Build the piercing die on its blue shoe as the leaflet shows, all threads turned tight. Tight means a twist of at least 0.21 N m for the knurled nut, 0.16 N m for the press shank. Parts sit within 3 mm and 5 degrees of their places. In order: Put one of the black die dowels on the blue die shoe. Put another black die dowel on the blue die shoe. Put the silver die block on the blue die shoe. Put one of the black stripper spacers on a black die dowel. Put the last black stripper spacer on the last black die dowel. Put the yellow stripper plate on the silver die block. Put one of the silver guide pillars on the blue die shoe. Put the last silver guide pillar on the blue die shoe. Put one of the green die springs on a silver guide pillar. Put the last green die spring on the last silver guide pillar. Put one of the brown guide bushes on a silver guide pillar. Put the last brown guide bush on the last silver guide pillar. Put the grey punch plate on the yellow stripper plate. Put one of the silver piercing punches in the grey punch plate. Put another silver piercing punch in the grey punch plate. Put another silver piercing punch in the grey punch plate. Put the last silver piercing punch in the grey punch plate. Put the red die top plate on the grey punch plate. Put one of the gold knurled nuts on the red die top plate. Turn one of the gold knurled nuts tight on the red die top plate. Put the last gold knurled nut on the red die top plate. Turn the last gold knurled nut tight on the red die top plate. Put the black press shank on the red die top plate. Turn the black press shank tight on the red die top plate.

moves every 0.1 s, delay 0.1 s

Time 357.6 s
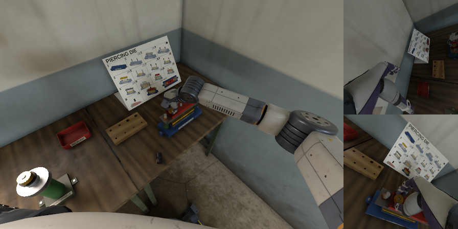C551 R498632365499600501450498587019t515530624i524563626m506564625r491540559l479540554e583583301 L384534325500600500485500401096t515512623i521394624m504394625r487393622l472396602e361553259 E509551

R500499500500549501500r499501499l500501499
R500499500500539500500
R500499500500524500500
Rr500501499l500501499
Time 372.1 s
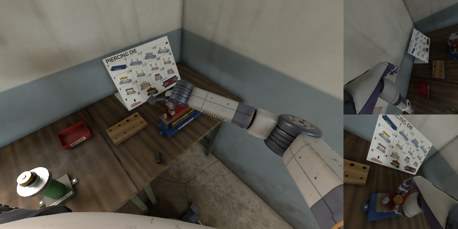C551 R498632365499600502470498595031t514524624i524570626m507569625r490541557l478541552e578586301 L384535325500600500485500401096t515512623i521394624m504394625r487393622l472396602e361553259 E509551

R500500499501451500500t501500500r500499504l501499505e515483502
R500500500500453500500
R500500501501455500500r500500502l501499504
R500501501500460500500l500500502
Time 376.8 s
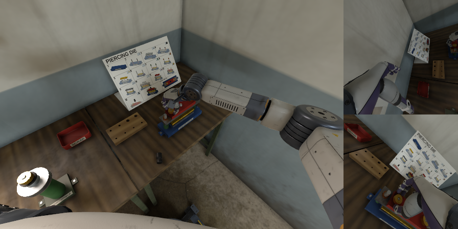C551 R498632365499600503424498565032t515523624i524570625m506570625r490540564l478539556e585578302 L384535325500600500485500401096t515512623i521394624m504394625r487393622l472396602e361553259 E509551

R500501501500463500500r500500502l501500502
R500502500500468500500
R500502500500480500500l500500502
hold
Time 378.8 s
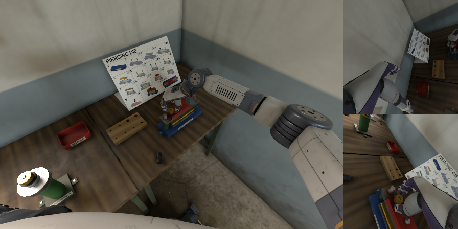C551 R498633365498600502403498523023t515527625i524565625m506565625r490540566l478539560e580579303 L384535325500600500485500401096t515512623i521394624m504394625r487393622l472396602e361553259 E509551

R500500500500511500500t500504499i500499500m500499499
R501500500500520500500t501510498i499498499m500496498r500500498l501500498
R501500499500531501500t501512497i499497498m500495498r500500497e513505494
R500500499500539501500t502510498i499496499r500500497l501500497e510511492
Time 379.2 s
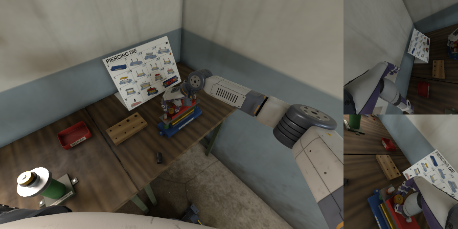C551 R498633365499600502407498536022t514527624i524564625m506564625r490540566l479539559e582578303 L384535325500600500485500401096t515512623i521394624m504394625r487393622l472396602e361553259 E509551

R500500500499544501500i499495499m500494498r500500497
R500499500499547501500t502510498i499494499m500493498r500500497l500500498
R500500500499549501500t502511497i499493498r500500497l500500498
R499500500500552501500t501512497i499492498m499492498r500500497l500500498
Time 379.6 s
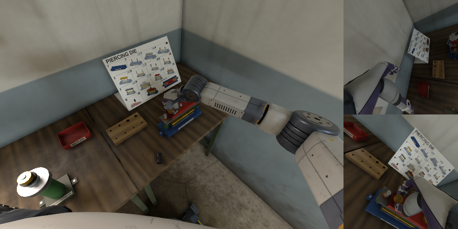C551 R498633365499600502439498579021t515529624i523564625m506564625r490540562l479539556e584582301 L384535325500600500485500401096t515512623i521394624m504394625r487393622l472396602e361553259 E509551

R499500500500554501500m499492497r500500497l500501498
R500499500500548501500r500501497l500501498
R500499500499537500500i499493498l500501498e470506505
R500499500499522500500
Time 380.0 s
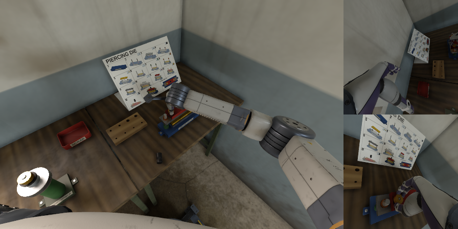C551 R498633365498600503502497600020t515529624i524563625m506564625r490540558l479540553e574588301 L384535325500600500485500401096t515512623i521394624m504394625r487393622l472396602e361553259 E509551

Rt501509498i499496499m500495499r500501499l500501499
Rm500495498l500501499
Rt502509498r499501499
Rr499501499
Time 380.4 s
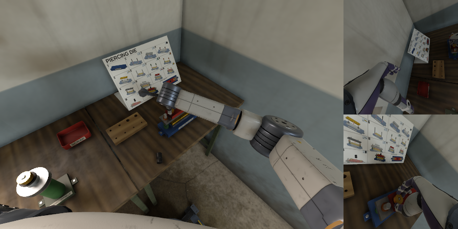C551 R498632365498600502521498598021t514528624i524564625m506564625r490541557l478542551e569588302 L384534325500600500485500401096t515512623i521394624m504394625r487393622l472396602e361553259 E509551

hold
hold
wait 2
R501498499500497500500t500505499i500498499m500497499
R501498499500492500500t499500500i500499500m500499500
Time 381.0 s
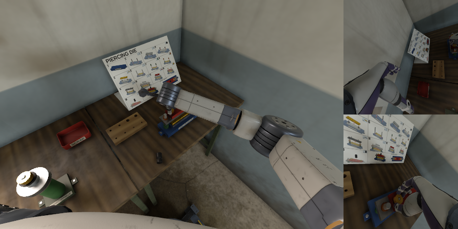C551 R498632365498600502520498598021t515528624i523564626m506564625r490542556l478542551e569588302 L384534325500600500485500401096t515512623i521394624m504394625r487393622l472396602e361553259 E509551

R501497500501482499500t500498500i500502500m500502500
R500497500501473499500t500496500i500504500m500504500
R500498499500461499500t500496500i500505500m500505500e530489497
R500500499500453499500m500504500r500499501l500499501
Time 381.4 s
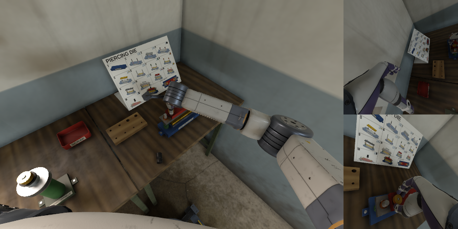C551 R498631365499600503494497600027t515525625i524567626m506567625r490542556l478542551e574587302 L384534325500600500485500401096t515512623i521394624m504394625r487393622l472396602e361553259 E509551

R500500500500449500500t500499500r500497503l500500503
R500500500501449500500r500499506l501498505e520484499
R500500500501451500500r500500505l500499503e512480503
R500500501501454500500r500500503l501498503
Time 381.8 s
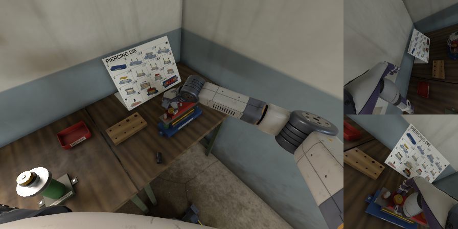C551 R498632365499600502434498575032t515523625i524570626m506570625r490540561l478540555e583582301 L384535325500600500485500401096t515512623i521394624m504394625r487393622l472396602e361553259 E509551

R500501501500458500500r500500502l501499503
R500502501500462500500r500500502l501499503
R500502500500470500500r500500502
R500502500500483500500r500500502l500500502
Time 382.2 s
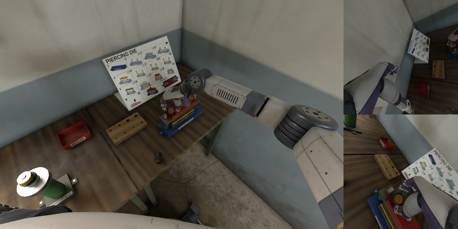C551 R498632365499600502405498530032t515523625i524570626m506570625r490540564l479539558e582579303 L384535325500600500485500401096t515512623i521394624m504394625r487393622l472396602e361553259 E509551

Rr500500502l500500501
hold
hold
Rt500506500i500494500m500495500
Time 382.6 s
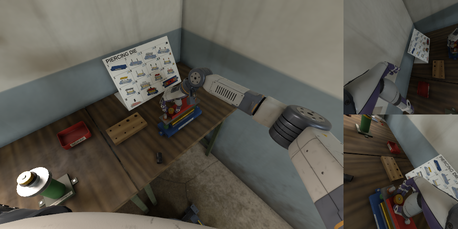C551 R498632365499600502402498521032t515523625i524570626m506570625r490540566l479539560e579580303 L384535325500600500485500401096t515512623i521394624m504394625r487393622l472396602e361553259 E509551

R500500500500501500500
R500500500500502500500t500506500i500493500m500495500
Rt500501500i500493500m500495500
R500500500500502500500t500502499i500498499m500499499
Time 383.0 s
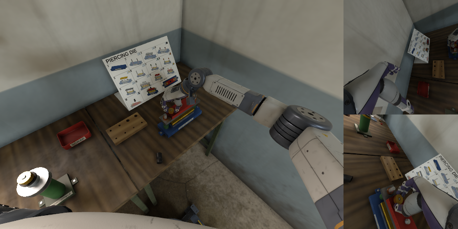C551 R498632365498600502403498523022t515527625i524564626m506565626r490540566l479539560e580580303 L384535325500600500485500401096t515512623i521394624m504394625r487393622l472396602e361553259 E509551

R500500500500503500500t501508497i499497498m500497498r500500499l500500499
R501500500500511500500t502514497i499495498m500496498r500500497l501500497
R501500500500520501500t502516496i499493498m500494498
R500499500500531501500r500500497l501501497
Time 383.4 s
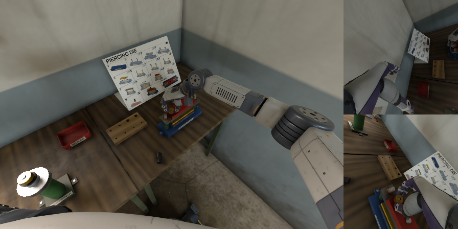C551 R498632365499600502405498532020t515529624i524563625m506565625r490540564l479539558e581580303 L384535325500600500485500401096t515512623i521394624m504394625r487393622l472396602e361553259 E509551

R500500500500538501500i498492497m500492497r500500497l501501497e511500496
R500500501499543501500r500500497
R500500501499546501500i498492498r500500497l500500498
R500499501499548501500
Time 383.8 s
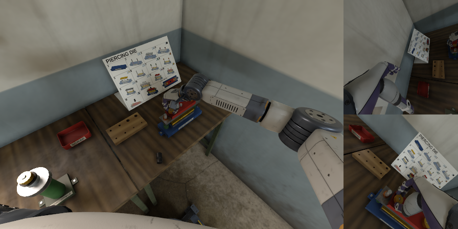C551 R498632365499600502432498573019t515530624i524563625m507565625r490540560l479540554e585580301 L384535325500600500485500401096t515512623i521394624m504394625r487393622l472396602e361553259 E509551

R500499501500552501500i499492498r500501497l500500498
R501500501500555501500
R501499500500549501500
R501499500500539501500r500501499l500501499e470506505
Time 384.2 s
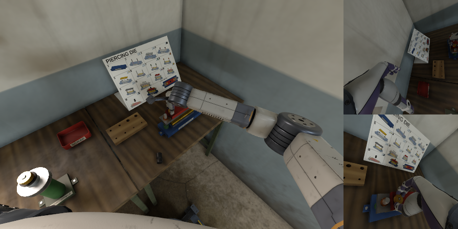C551 R498632365498600502493498600019t515529624i524563626m507565625r490541558l479540552e578585302 L384535325500600500485500401096t515512623i521394624m504394625r487393622l472396602e361553259 E509551

R501499500500523500500
hold
Rt501514496r499501499l500501499
R501499500500500500500
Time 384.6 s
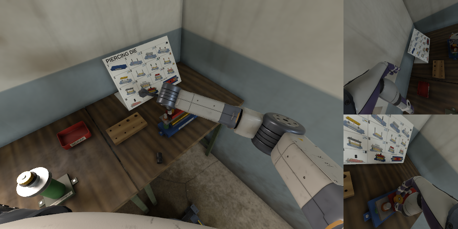C551 R498632365498600503521498598019t515529624i524563626m507564625r490541557l478541551e570586303 L384535325500600500485500401096t515512623i521394624m504394625r487393622l472396602e361553259 E509551

hold
R501499500500498500500t500508498i499496499m500496499
R501499500500494500500t500501500i500499500m500499500
R501498500500487500500t500498500i500502500m500502500
R501498500500479499500t500496500i500504500m500504500
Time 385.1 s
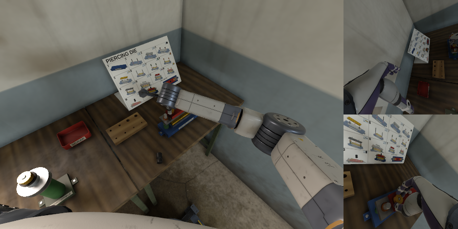C551 R498632365498600503519498598021t515528625i524563626m507565625r490542556l478542551e570586303 L384535325500600500485500401096t515512623i521394624m504394625r487393622l472396602e361553259 E509551

R501498500500468499500t499495500i500507500m500506500r500500502l500499501
R500499499500457499500m500504500r501499504l500499503e531488496
R500499500500450500500t500499500i499503500r501497504
R500499500501449500500r500499506l501499505
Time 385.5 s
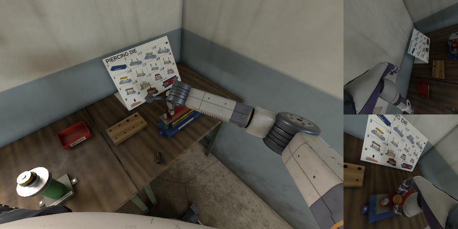C551 R498632365499600502481498598032t515523625i524570626m507570625r490541558l478541552e578584302 L384535325500600500485500401096t515512623i521394624m504394625r487393622l472396602e361553259 E509551

R500500500501452500500e517481501
R500501500501454500500r500501503l500500503
R500500501501457500500r500500502l500500502
R500501501500460500500r500500502
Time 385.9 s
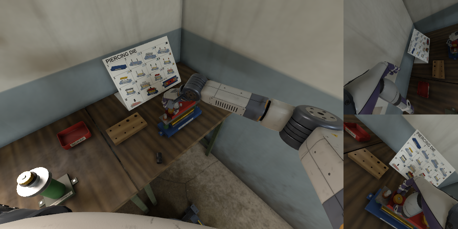C551 R498632365500600502425498567032t515523625i523571626m507571625r490540564l478540557e585577302 L384535325500600500485500401096t515512623i521394624m504394625r487393622l472396602e361553259 E509551

R499501500500464500500
R499502499500473500500l501500501
R499501500501485500500
R500500500
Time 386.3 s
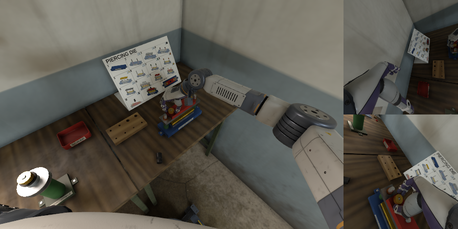C551 R498632365499600502403498525032t515523625i523571626m507571625r490540566l478540559e580578303 L384535325500600500485500401096t515512623i521394624m504394625r487393622l472396602e361553259 E509551

Rl500499501
hold
hold
hold
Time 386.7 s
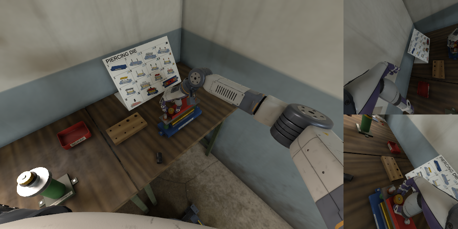C551 R498632365499600503402498521032t515523625i523571626m507571625r490540566l479539560e580579304 L384535325500600500485500401096t515512623i521394624m504394625r487393622l472396602e361553259 E509551

hold
R500501500
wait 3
R500500501499501500500t500506500i500493500m500495500
hold
R500499500500502501500t500506500i500493500m500495500
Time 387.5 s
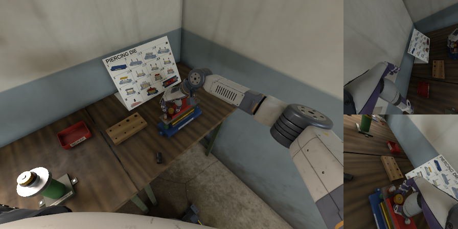C551 R498633365499600502402498521029t515525625i523569626m507569625r490540566l479539560e579579304 L384535325500600500485500401096t515512623i521394624m504394625r487393622l472396602e361553259 E509551

R500499500500502501500t499500500i500497499m500495500
R500500500500502500500m500494500
R500500500500503500500t500506499i500495499m499498499
R500500500500511500500t501512497i499493499m499497498r500500498l500501498
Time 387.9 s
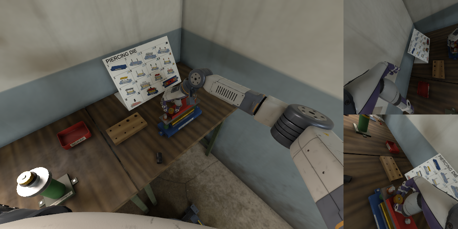C551 R498632365498600502403498523022t515527625i524564626m507564626r490540566l479539560e580579303 L384535325500600500485500401096t515512623i521394624m504394625r487393622l472396602e361553259 E509551

R501500500500521501500t502516496i499493498m499496497r500500497l501500497
R501500500499531501500i499493498m500495498r500500497l501500497e512505494
R501500500499539501500i499492498m500493498r500500497l501501497e509511493
R500500500499544501500t502514496i498491497m500492497r500500497l501500497
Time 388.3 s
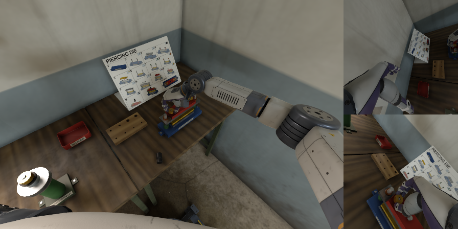C551 R498633365498600502411497546020t515529625i524563626m506565625r490540563l479539557e583579302 L384535325500600500485500401096t515512623i521394624m504394625r487393622l472396602e361553259 E509551

R500500500500547501500t502515496i498490497r500500497l500500498
R500500500499548501500r500500497l500500498
R500500500499552501500l500500498
R500500501499554501500r500501497l500501498
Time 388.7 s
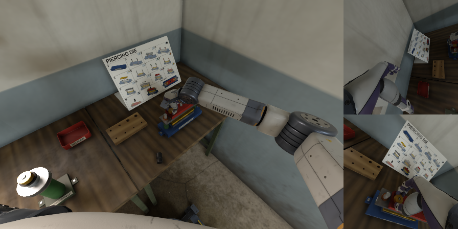C551 R498632365498600502453497588019t515529625i524563626m506565625r490540560l479539554e583583301 L384535325500600500485500401096t515512623i521394624m504394625r487393622l472396602e361553259 E509551

R500500500500549500500
R500500500500538500500e469505505
R501500500500522500500t503516495r499501499l500501499
hold
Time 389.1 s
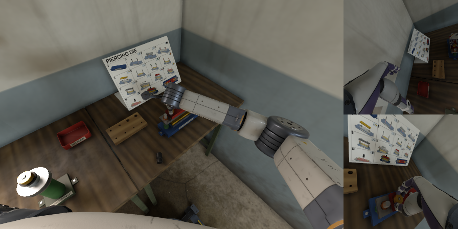C551 R498632365498600502513498599019t515529625i524562626m506564625r490541557l479540552e571588302 L384535325500600500485500401096t515512623i521394624m504394625r487393622l472396602e361553259 E509551

hold
Rr500502499
hold
R500499500500498499500t501508498i499495499m500496499r500501500
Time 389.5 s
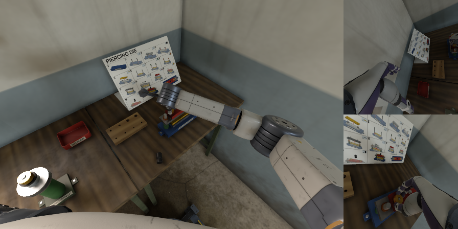C551 R498632365498600503521498598019t515529625i524562626m506564625r490542556l478541551e569588302 L384535325500600500485500401096t515512623i521394624m504394625r487393622l472396602e361553259 E509551

R500499500500494499500t499500500i500499500m500500501r500499500
R501498500500487500500t500498500i500502500m500502500
R501498500500478500500t500496500i500504500m500504500r500499500
R500498500500467500500t500495499i500508499m500507499r500499502l500499501
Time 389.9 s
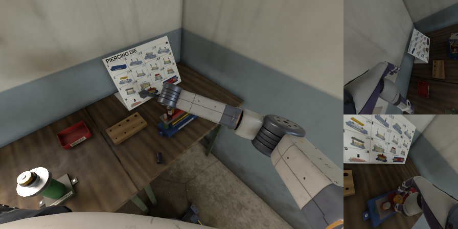C551 R498632365499600502514498599022t515527625i525564626m506565626r490542556l478541551e571588302 L384535325500600500485500401096t515512623i521394624m504394625r487393622l472396602e361553259 E509551

R500499500500456499500m500504500r500497503l501497503e531488496
R500500500500450499500t500499500i499503500r500499506l501498505
R500499500501448500500i499500500
R500500500501450500500r500499503l500500503e516482502
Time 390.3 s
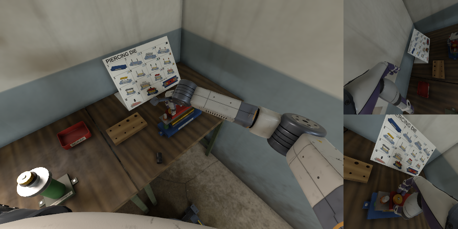C551 R498632365500600502462498593033t515523624i524571625m506571625r490540560l479539554e581584301 L384535325500600500485500401096t515512623i521394624m504394625r487393622l472396602e361553259 E509551

R500500500501453500500r500500502
R500500501501456500500r500500502l500500502
R499501500500460500500r500500502
R499502500500465500500r500500502l501500502
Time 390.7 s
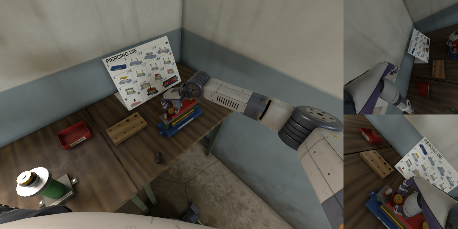C551 R498632365500600502415498552032t515523625i524570625m506570625r490540564l478539557e584579302 L384535325500600500485500401096t515512623i521394624m504394625r487393622l472396602e361553259 E509551

R499502500500476501500
R500501500l500500501
hold
hold
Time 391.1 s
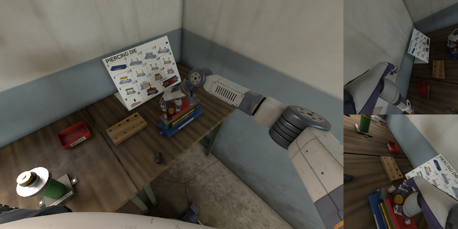C551 R498632365498600502402498521032t515523625i524570625m506570625r490540565l479539559e579580303 L384535325500600500485500401096t515512623i521394624m504394625r487393622l472396602e361553259 E509551

hold
R500500500500501499500t500504500i500497500m500496500
Rt500506500i500495500m500495500
R500500500500502500500i500495500m500495500
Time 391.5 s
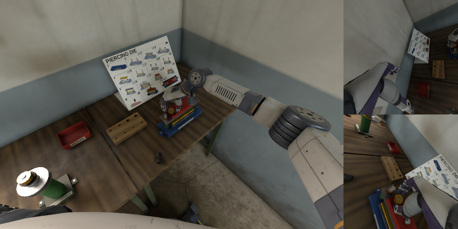C551 R498632365498600502402498521030t515524625i524570625m506569625r490540566l479539560e579580303 L384535325500600500485500401096t515512623i521394624m504394625r487393622l472396602e361553259 E509551

R500500500500502500500t500505500i500495500m500495500
R500500500500502500500t499500500i500495500m500494500
R500500500500503500500i500497500m500500499
R500501500500511500500t500507498i500498499m500497498
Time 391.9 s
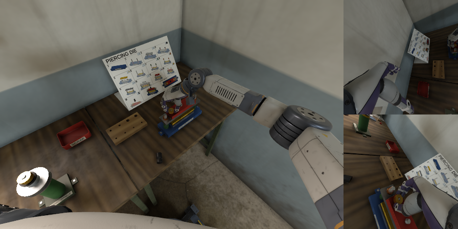C551 R498632365499600502403498524022t515528625i524564626m507565626r490540566l479539560e579580303 L384535325500600500485500401096t515512623i521394624m504394625r487393622l472396602e361553259 E509551

R501501500500520500500t501514496i499497498m499495497r500501498l501501498
R501500500500531501500t502515496i499496498m499493498r500500497
R501500500500538501500i499495499r500500497l501500497
R500500501499543501500i499494499r500500497l500500497
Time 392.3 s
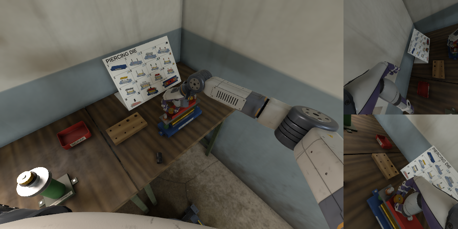C551 R498633365499600502411498545020t515529624i524564625m506565625r490540564l479539558e583579302 L384535325500600500485500401096t515512623i521394624m504394625r487393622l472396602e361553259 E509551

R500500501499545501500t501513496i499493498m500491497r500500497
R500500501499548501500r500500497l500500498
R500500500500552501500r500500497l501501498
R500500501500554501500l501501498
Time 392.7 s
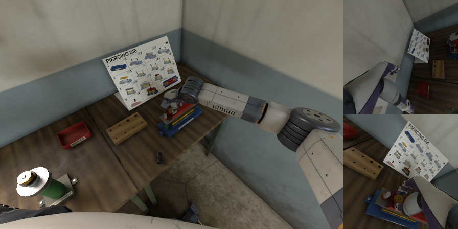C551 R498633365499600502451498587019t515530624i524564625m506565626r490540560l479539555e583581302 L384535325500600500485500401096t515512623i521394624m504394625r487393622l472396602e361553259 E509551

R500499501500549501500
R500499500500539501500t501514496r500501498l500501498
R501499500500523500500
R501500500500510500500
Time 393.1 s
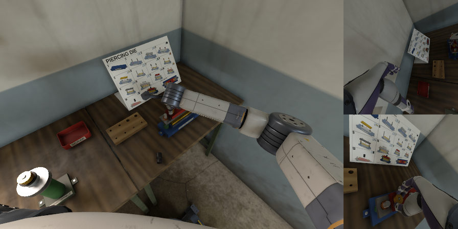C551 R498632365498600502512498599019t515529624i524563625m506564626r491540558l479541552e572586303 L384535325500600500485500401096t515512623i521394624m504394625r487393622l472396602e361553259 E509551

Rr499501499l499501499
hold
hold
R500499500500496500500t500508498i499497499m500496498
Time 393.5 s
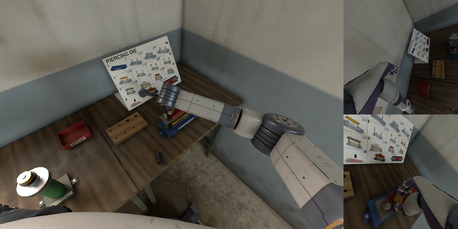C551 R498633365498600503521498598019t516529624i524563625m506564625r490542556l478542551e569587303 L384535325500600500485500401096t515512623i521394624m504394625r487393622l472396602e361553259 E509551

R501498500500491500500t500501500i500499500m500499500
R501498500500482500500t500498500i500502500m500502500r501500500
R501497500500473499500t500496500i500504500m500504500e523491498
R500498500500461499500t499496500i500505500m500505500
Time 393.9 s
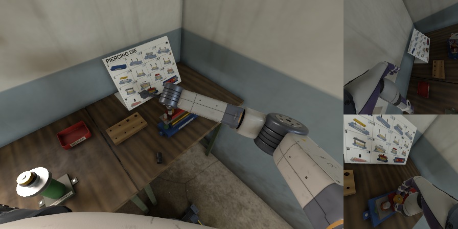C551 R498632365498600502511498599022t516527625i524564625m506565626r490542556l478542551e572586302 L384535325500600500485500401096t515512623i521394624m504394625r487393622l472396602e361553259 E509551

R500499500500452499500
R500501500500449500500m500502500r499499504l500500501e527486497
R500500500501450500500i500501500l501497503e521479501
R500499500501453500500r500499507l501497506
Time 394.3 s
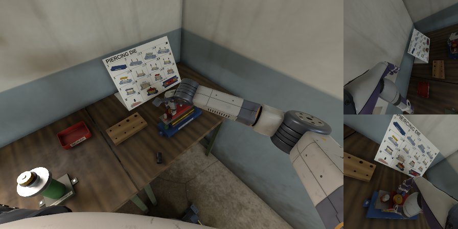C551 R498632365500600501455499589031t516524625i524569625m506570626r491541557l478542551e582582302 L384535325500600500485500401096t515512623i521394624m504394625r487393622l472396602e361553259 E509551

R500499500501455500500l501499504
R499500500501458500500r500500504l500500502
R499501501500462500500l500500502
R499502500500469500500r500500502
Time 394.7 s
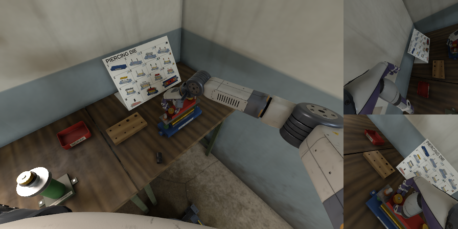C551 R498632365500600502412499548031t515523625i524570625m506570626r490540564l479540556e584577303 L384534325500600500485500401096t515512623i521394624m504394625r487393622l472396602e361553259 E509551

R500501500500481501500
Rr500500501l500500502
R500500500500498500500
Rl501500501
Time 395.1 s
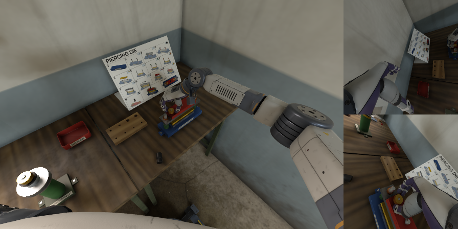C551 R498632365498600502402498521032t515523625i524570625m506570626r490540566l478539558e580579303 L384535325500600500485500401096t515512623i521394624m504394625r487393622l472396602e361553259 E509551

hold
Rt500502500i500499500m500498500
R500500500500501500500t500506500i500495500m500494500
hold
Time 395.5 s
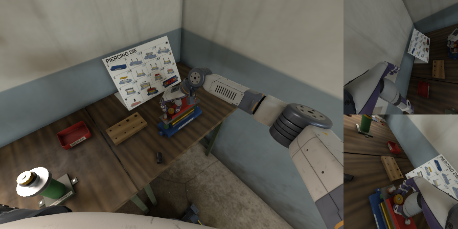C551 R498632365499600502402498521030t516524625i524569625m506569626r490540566l479539559e579579304 L384535325500600500485500401096t515512623i521394624m504394625r487393622l472396602e361553259 E509551

R501500500500502500500t499506500i500495500m500494500
Rt499500499i500495500m500499499
R500500501500502500500i500495500m500499499
R501500501500502500500t500505499i499499500m500496499
